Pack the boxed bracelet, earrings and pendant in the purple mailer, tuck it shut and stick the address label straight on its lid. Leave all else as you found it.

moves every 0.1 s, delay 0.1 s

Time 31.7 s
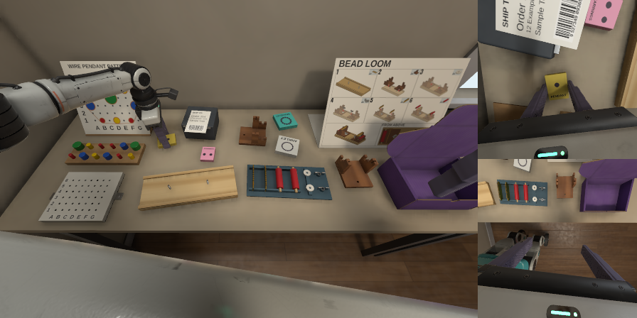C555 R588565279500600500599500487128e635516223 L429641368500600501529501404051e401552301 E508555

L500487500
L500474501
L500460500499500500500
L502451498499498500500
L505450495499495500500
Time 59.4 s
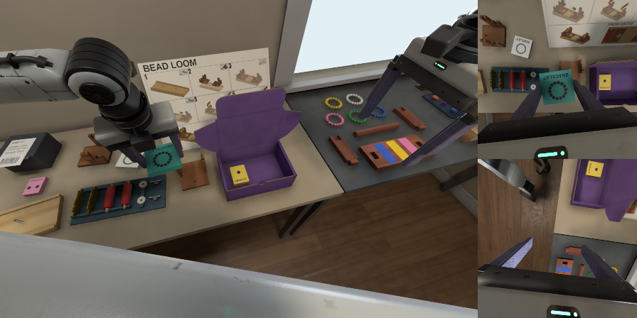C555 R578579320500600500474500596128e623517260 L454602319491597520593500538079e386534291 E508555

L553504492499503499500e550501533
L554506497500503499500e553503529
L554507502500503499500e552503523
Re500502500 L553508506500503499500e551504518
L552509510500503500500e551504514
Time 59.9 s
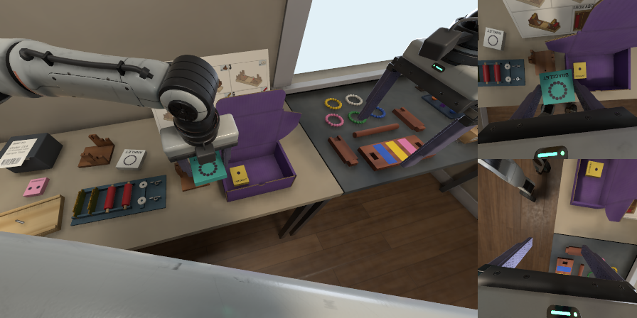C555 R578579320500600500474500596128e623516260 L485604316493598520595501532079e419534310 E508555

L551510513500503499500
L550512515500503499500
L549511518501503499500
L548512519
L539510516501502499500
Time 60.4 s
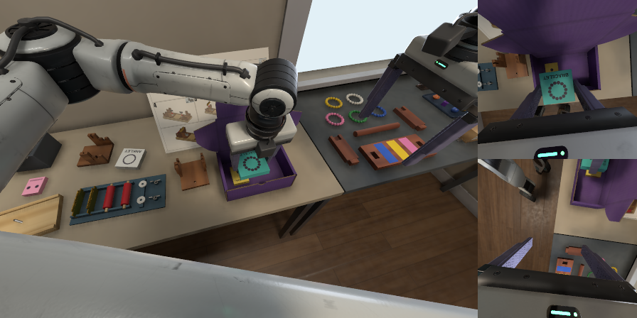C555 R578579320500600500474500596128e623517260 L510609323493598520596501528079e440537313 E508555

L526506512
L513503508
L505501504500501499500
L502500501
hold
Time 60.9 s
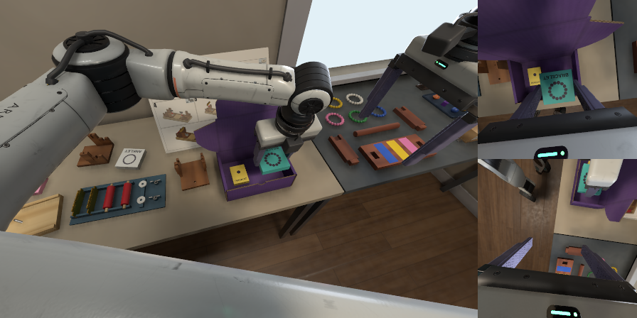C555 R578579320500600500474500596128e623517260 L523612328494598520597500526079e452540313 E508555

L500500500
hold
hold
L498503505
L496507511
L493516517500499500500e495505500
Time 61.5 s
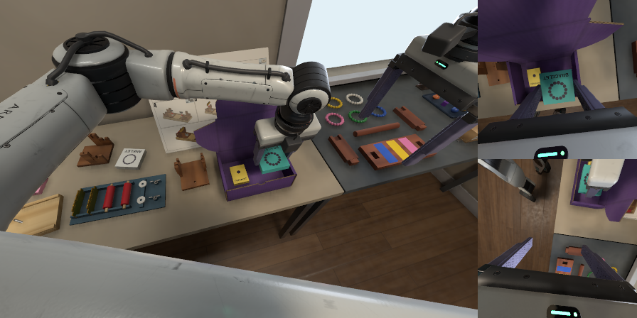C555 R578579320500600500474500596128e623517260 L522614330494598520597500526079e451541313 E508555

L492526521e496508500
L493536516
L497541508
L500537502
L500531499
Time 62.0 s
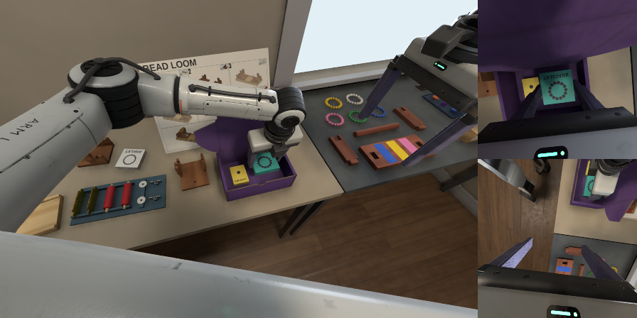C555 R578579320500600500474500596128e623517260 L520633337494598520596500526079e451550312 E508555

L501522499
L500514500500500500507
L500508500
L500504500
hold
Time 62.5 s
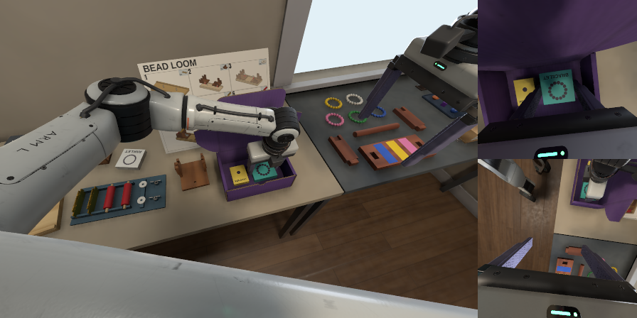C555 R578579320500600500474500596128e623517260 L520640337494598520596500526086e452555311 E508555

L500500500
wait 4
L500491500
L500481500
L500466500e495480504
L498455499500500500497e493473505
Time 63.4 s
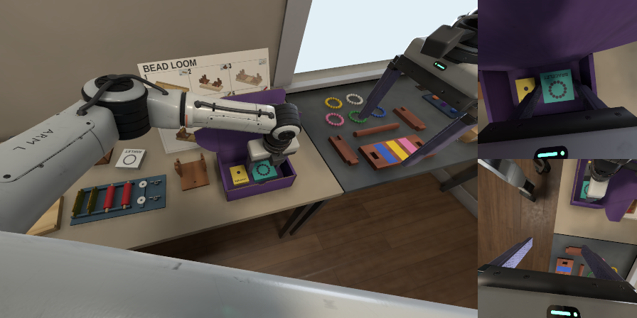C555 R578579320500600500474500596128e623517260 L520635337494598520596500526086e451550312 E508555

L489454497e483474505
L476463493499500500500e470479504
L461476489498500500500e458486503
L451488487498500500500e450492499
L447495486497500500497e446497495
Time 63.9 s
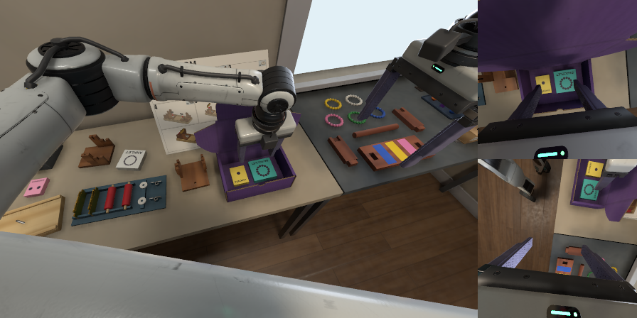C555 R578580320500600500474500596128e623517260 L510616334495598520597499526083e439541314 E508555

L447495487e446493491
L446497487498501501497
L447495489498501501500
L446497489497500500497
L445498489497500500500
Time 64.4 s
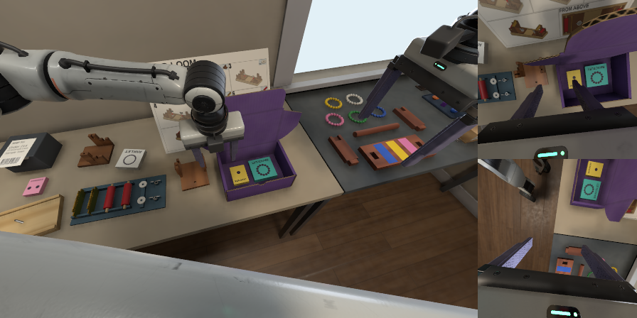C555 R578579320500600500474500596128e623517260 L478613326496599517597499525074e403538304 E508555

L445498490
L446499491498500501500
L446499492497500500500e457496461
L446500493e461496457
L446500494498500500500
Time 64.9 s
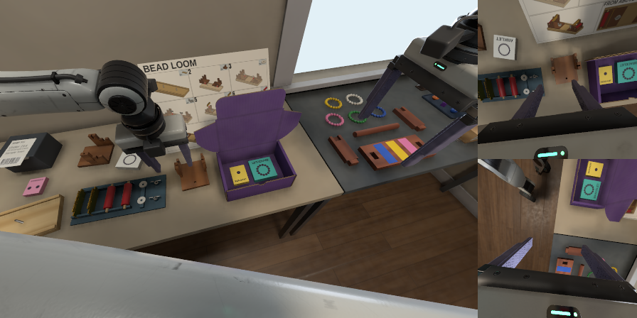C555 R578580320500600500474500596128e623517260 L449612321498599513597499525074e378538283 E508555

L445501494
L446502495498500500500
L446502496498501500500
L445502497498501501500
L445503497498500501500
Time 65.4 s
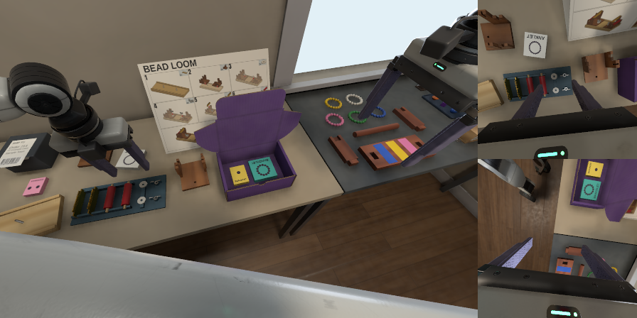C555 R578580320500600500474500596128e623517260 L419613317499600510597499524074e366538257 E508555

L445504498498500500500
L445504499498500500500
L446504500
L446504500499501501500
L446504500498501500500e499502487
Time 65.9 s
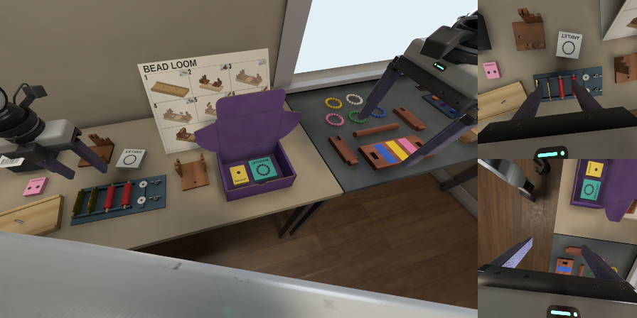C555 R578580320500600500474500596128e623517260 L390615316499600506597499524074e363538242 E508555

L445505501498500500500e499503492
L446505502e500501497
L446505502499500501500e500499502
L446506503498501501500e501500508
L446507504
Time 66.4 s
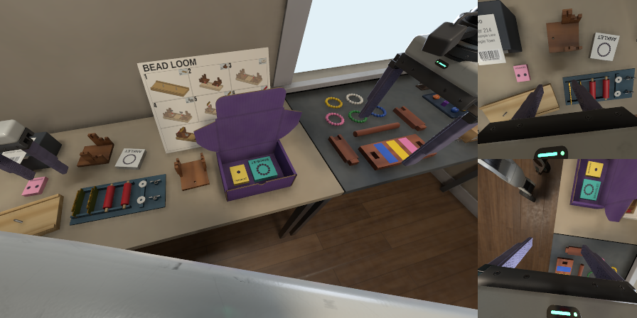C555 R578579320500600500474500596128e623517260 L360617317500600503597499523074e363538241 E508555

L447507504499500500500
L450506503499500500500
L462504503499500501500
L476503502
L488501502
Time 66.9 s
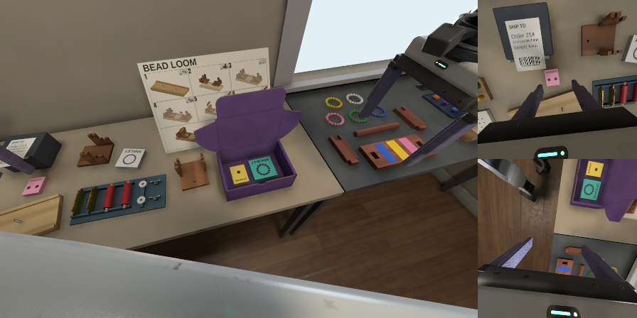C555 R578579320500600500474500596128e623517260 L335620318501600500597499523074e364538250 E508555

L495500501
hold
hold
hold
L500507500500501500497
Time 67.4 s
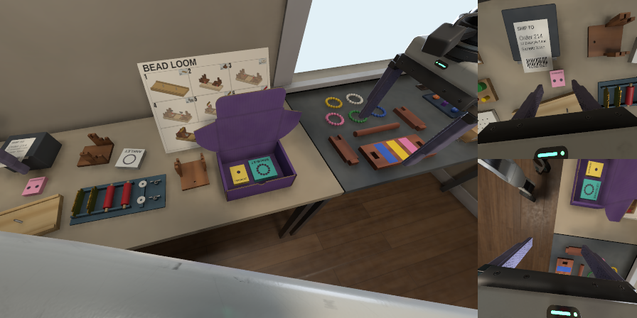C555 R578579320500600500474500596128e623517260 L333620318500600501597500523074e364539251 E508555

L500516500
L500529500499501500500
L501537500
L500535500
L500528500500500501497
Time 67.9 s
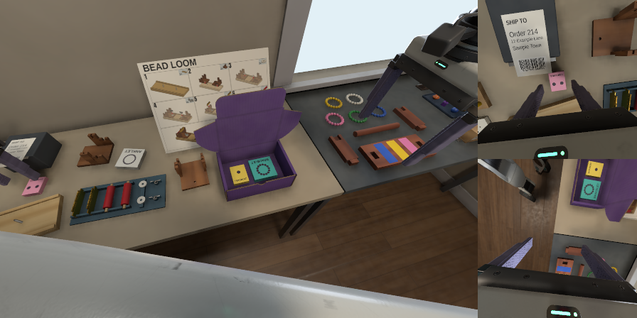C555 R578579320500600500474500596128e623517260 L333633318500600499598500521071e365541256 E508555

L500520500
L500513500501500500497
L500507500
L500502500500500500497
hold
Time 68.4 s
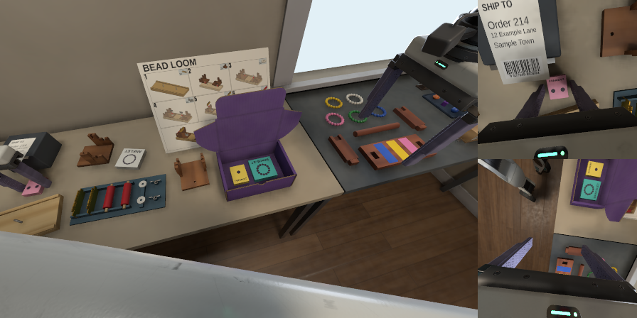C555 R578579320500600500474500596128e623517260 L333641318500600500598500521065e366543258 E508555

L500499500500500500497
hold
L499500500500500500497
hold
L500500500500500500497
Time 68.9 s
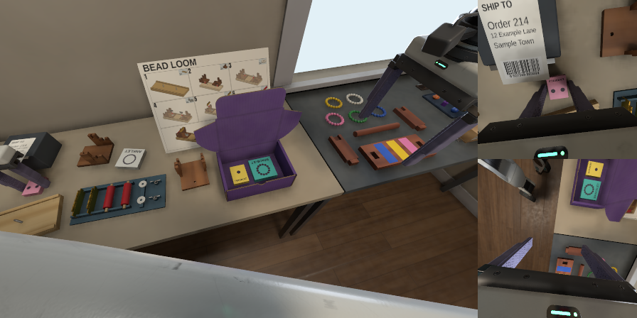C555 R578579320500600500474500596128e623517260 L333641318500600500598500521056e366543258 E508555

hold
L500500500500500500497
hold
L500500500500500500497
hold
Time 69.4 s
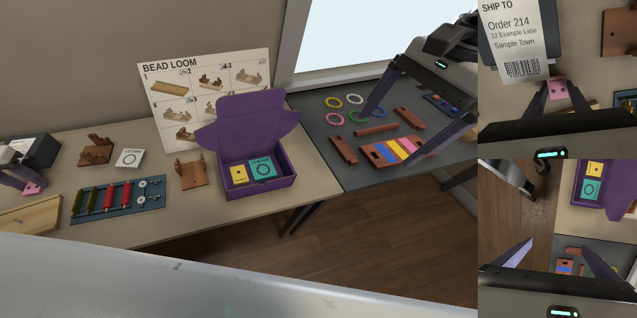C555 R578579320500600500474500596128e623517260 L333641318500600500598500521048e366543258 E508555

L500498500500500500497
L500491500
L501480499
L501466495
L503456491
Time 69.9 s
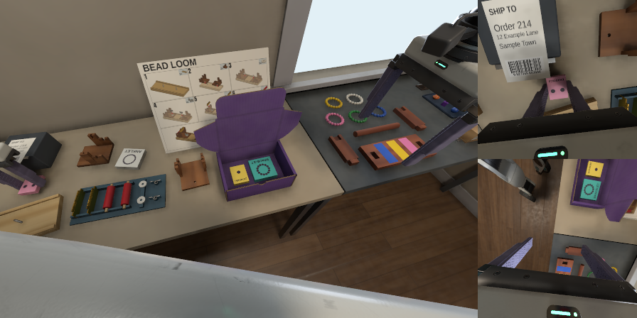C555 R578579320500600500474500596128e623517260 L333635318500600500598500521047e365540254 E508555

L507453486
L516458485
L531471489500499500500
L545484494
L551493498e498500487
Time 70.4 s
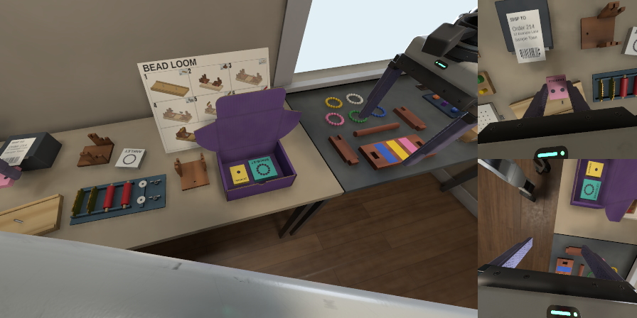C555 R578579320500600500474500596128e623517260 L344615312499600501598501522047e363536239 E508555

L553497499e499503494
L553498500
L553498500
L553497501
L553498501
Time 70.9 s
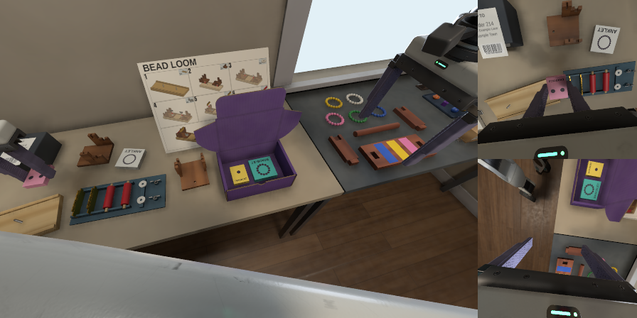C555 R578579320500600500474500596128e623517260 L372612312499600500598501522047e363536238 E508555

L553498501500499499500
L553498501
L553497501
L552497502
L552498502
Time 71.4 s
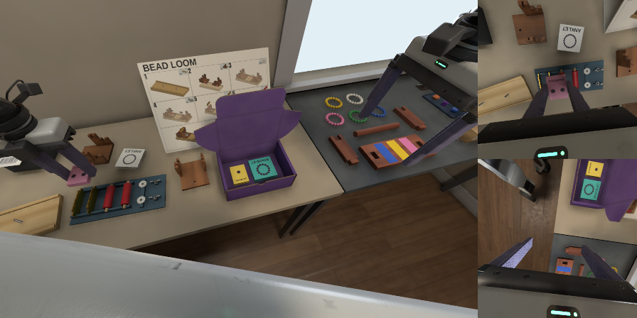C555 R578579320500600500474500596128e623517260 L401611313499600501597501523047e364538249 E508555

L552499502
L553499502500499499500e511503538
L553498502e515501541
L552498503e519500543
L552499504e523503543
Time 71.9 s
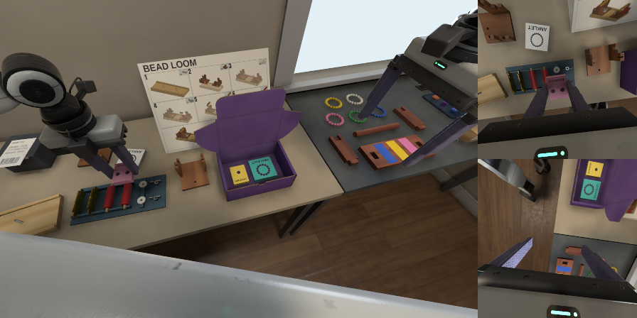C555 R578579320500600500474500596128e623517260 L426610314499600501597501524047e369539266 E508555

L552499504
L552500504
L553500505500499499500
L553500505
L552500505e540500534
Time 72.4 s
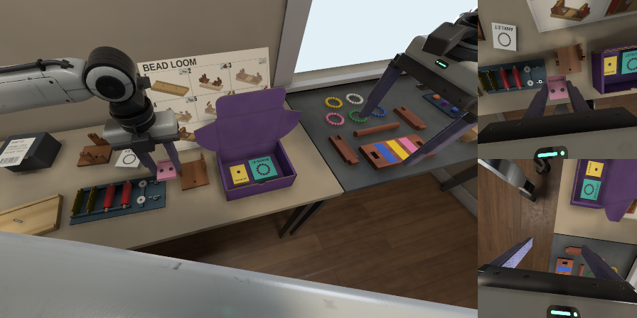C555 R578579320500600500474500596128e623517260 L458610317499600500597501525047e389542294 E508555

L552501506
L552501507
L552501507
L552502508500499499500
L551503508
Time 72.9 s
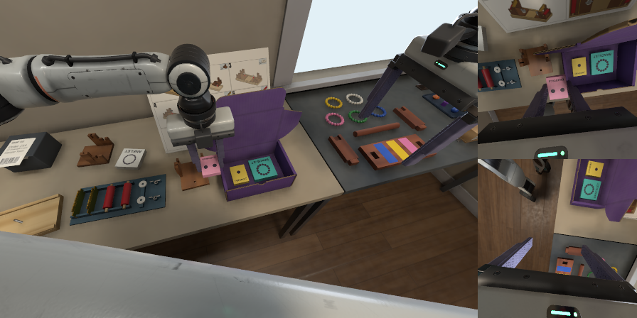C555 R578579320500600500474500596128e623517260 L486610321499600500597501525047e415543309 E508555

L551503509e549500512
L551503510e548500508
L550504511e547501504
L544504510
L532504508
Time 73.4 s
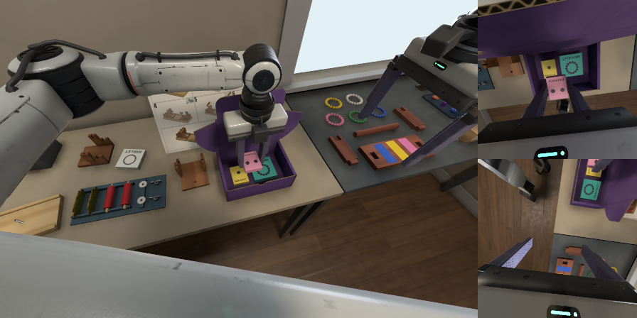C555 R578580320500600500474500596128e623517260 L513613326499600499597501526047e442544313 E508555

L519502505501499499500
L508500503
L503500501
hold
hold
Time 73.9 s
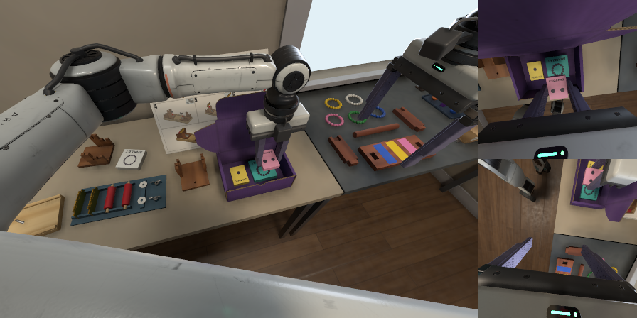C555 R578580320500600500474500596128e623517260 L521614328500600500596500527047e447545313 E508555

hold
L498503506
L496508512
L495517518
L495526521500501500500
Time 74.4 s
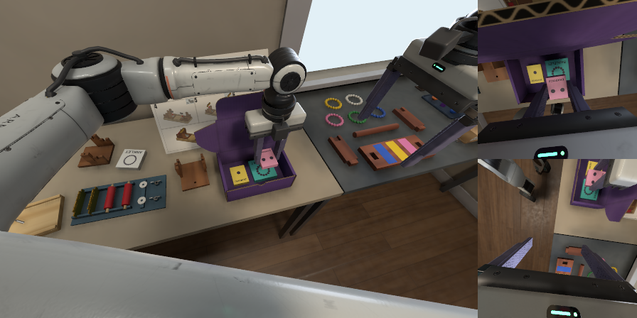C555 R578580320500600500474500596128e623517260 L519618333500600500596500527047e447547313 E508555

L496534514
L498536505
L500530500
L501521500
L501514500
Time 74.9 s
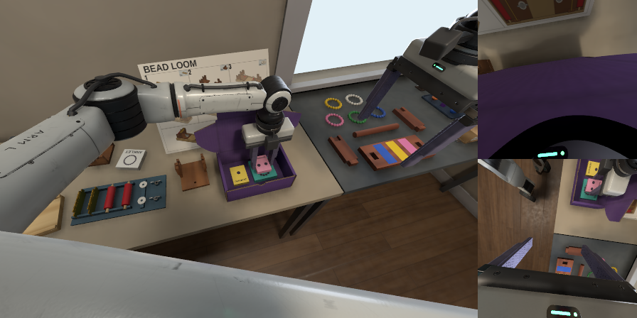C555 R578580320500600500474500596128e623517260 L518634336500600500597500526047e448555311 E508555

L500509500500500500507
L500505500
L500502500
L500501500
hold
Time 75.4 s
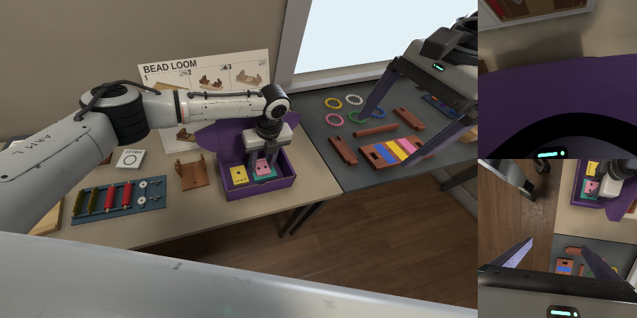C555 R578580320500600500474500596128e623517260 L518637336500600500597500526054e449557311 E508555

hold
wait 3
R495502503500500500460 L500491500e499492502
R488504508500500500460 L500480500
R478506515500500500460 L500466500
R469509521 L498456498500501500497
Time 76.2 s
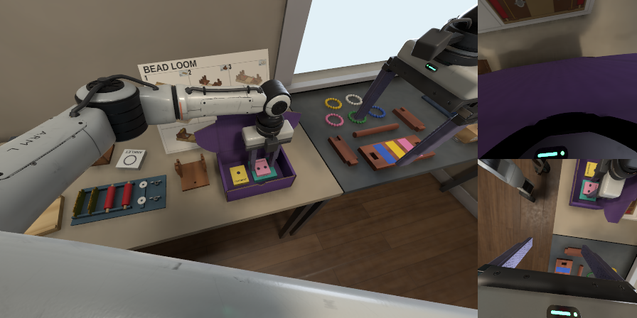C555 R576581321500600500474500596128e622517262 L518633336500600500597500526054e448554311 E508555

R464511525500500500460 L490457494500507500500
R463511526500500500460e470499531 L481465489500514501500
R463510528501500500460e468500530 L476474488500517501500e474484503
R464510530501500500466e466503528 L476480488499518500500e474486500
R467508533e464505527 L476484489499519500497
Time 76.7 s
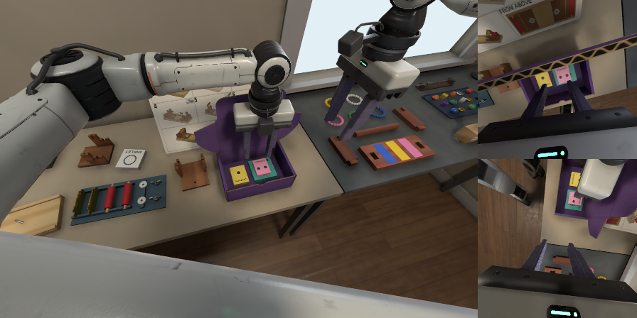C555 R555587336500600499474501596036e603518282 L510612332500600501600500506051e436543313 E508555

R472507536e461505525 L477485490499519501500
R477504539 L479485492500519501497
R482502538 L481486493500519500500
R489501529 L481486494499519500497
R495500518 L482487495499518501500
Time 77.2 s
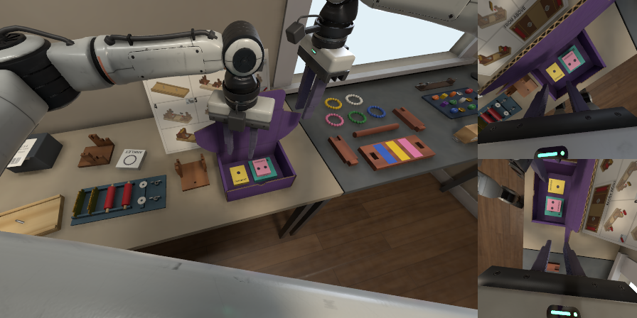C555 R542589355500600499474501596031e581522293 L499603327501600501595500470042e424539312 E508555

R499499509 L484488495500518501497
R500499504 L484489496500519500500
L485490497500519500497
L486490497500518501500
L486490497499518501497
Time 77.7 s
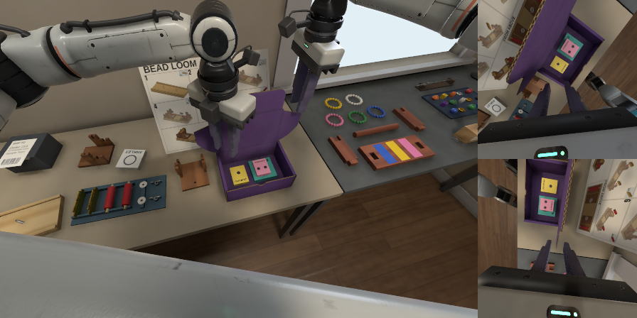C555 R541589358500600500474500596031e579522294 L490597325501600501579500438036e416537309 E508555

L487491498499519500500
R500500500 L488492498500519500500
L488492498500519500500
L489492498500519500500e491495496
L489492499500518500500e492493496
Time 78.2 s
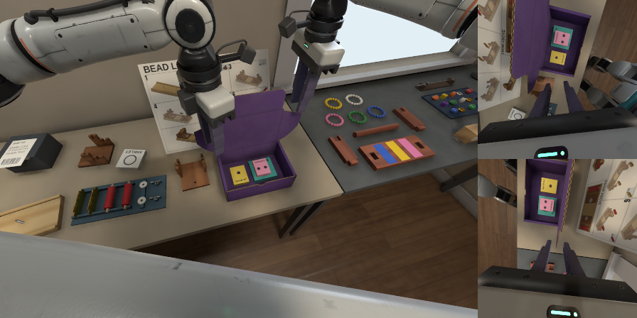C555 R541589358500600500474500596031e579522294 L483592323501600500552500415033e409535307 E508555

L489493503500518500500
L488494511500517500500
L489496528500512501500
L490498541500505501500
L492500537
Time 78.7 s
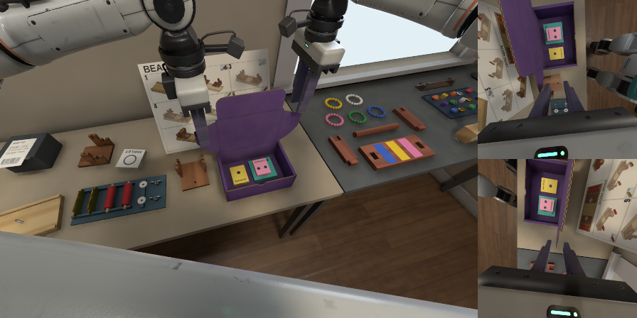C555 R541589358500600500474500596031e579522294 L478589329501600500527500404033e407534306 E508555

L495500524
L498500512
hold
hold
hold
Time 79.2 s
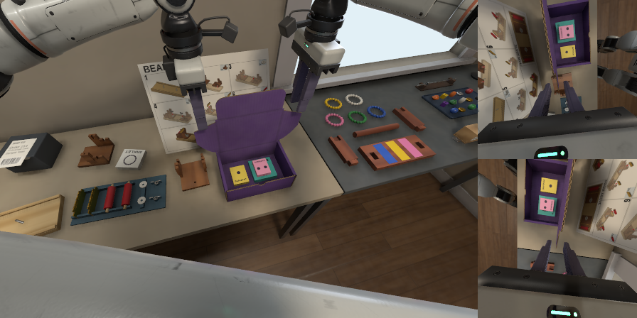C555 R541589358500600500474500596031e579522294 L475589340500600500526500404033e409534307 E508555

R499505500 L499505500
R498512499500500501497 L499512499501500500497
R499519499 L499519499
R500523500 L500523499
R500521500 L500521500
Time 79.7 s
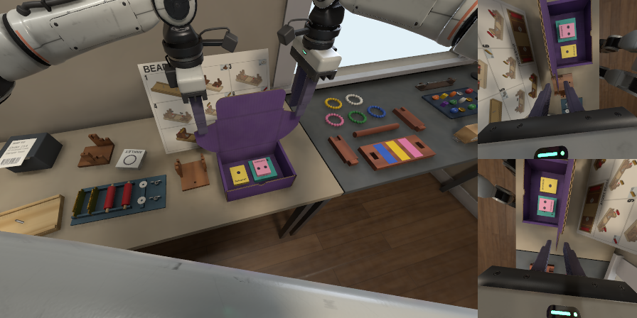C555 R540595358499600500474500596028e580526294 L475595340500600501526501404030e408537306 E508555

R499515500500499500497e499503501 L500515500500501500497
R500507500 L500507500
R500502500501500500497 L500502499500500500497
hold
R500500500500500500497 L500500500500500500497
